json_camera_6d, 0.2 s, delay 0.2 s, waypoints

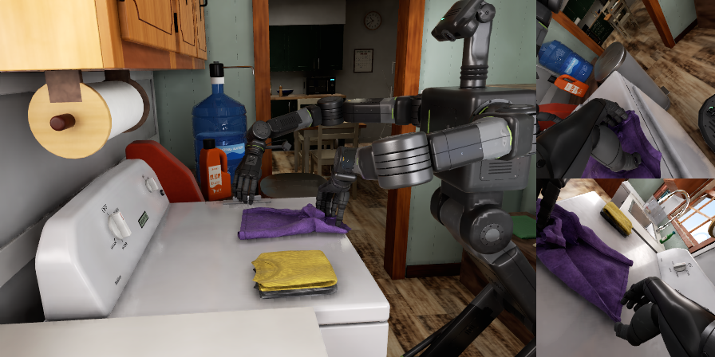R -56 63 1281, -11 96 25, -15 23 -96, 32, tips 15 23 124, 21 70 126, 4 70 125, -13 71 122, -28 73 109. L 196 116 1177, -10 96 25, 9 26 -96, 66, tips 15 -8 125, 21 -88 126, 4 -91 125, -13 -88 121, -28 -90 109. Base. Camera 1353, -2 -96 -26
{"right": {"position": [-0.056, 0.063, 1.281], "rotation": [0.982, 0.148, -0.121, -0.154, 0.234, -0.960], "gripper": 0.032, "thumb": [0.015, 0.023, 0.124], "index": [0.021, 0.070, 0.126], "middle": [0.004, 0.070, 0.125], "ring": [-0.013, 0.071, 0.122], "little": [-0.028, 0.073, 0.109]}, "left": {"position": [0.196, 0.116, 1.177], "rotation": [0.991, 0.071, 0.111, 0.089, 0.260, -0.961], "gripper": 0.066, "thumb": [0.015, -0.008, 0.125], "index": [0.021, -0.088, 0.126], "middle": [0.004, -0.091, 0.125], "ring": [-0.013, -0.088, 0.121], "little": [-0.028, -0.090, 0.109]}, "base": [0.000, 0.000, 0.000]}

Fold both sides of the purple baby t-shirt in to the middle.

{"right": {"position": [-0.056, 0.063, 1.282], "rotation": [0.979, 0.156, -0.127, -0.161, 0.232, -0.959], "gripper": 0.032, "thumb": [0.015, 0.023, 0.124], "index": [0.021, 0.070, 0.125], "middle": [0.004, 0.071, 0.126], "ring": [-0.013, 0.071, 0.122], "little": [-0.028, 0.073, 0.109]}, "left": {"position": [0.197, 0.123, 1.176], "rotation": [0.991, 0.071, 0.112, 0.089, 0.260, -0.961], "gripper": 0.054, "thumb": [0.015, -0.014, 0.125], "index": [0.021, -0.083, 0.126], "middle": [0.004, -0.084, 0.125], "ring": [-0.012, -0.079, 0.121], "little": [-0.028, -0.081, 0.109]}, "base": [0.000, 0.000, 0.000]}
